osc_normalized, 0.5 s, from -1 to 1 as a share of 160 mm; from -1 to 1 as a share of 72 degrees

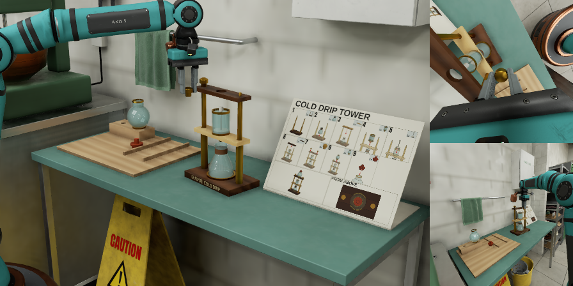R 660 -284 1090, 0 0 -100, -98 21 0, 26. Camera -262 -1679 1466, 56 77 -31, 81 -59 0

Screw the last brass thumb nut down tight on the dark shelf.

[0.468, -0.543, 0.126, -0.001, 0.002, 0.426, 0.98]
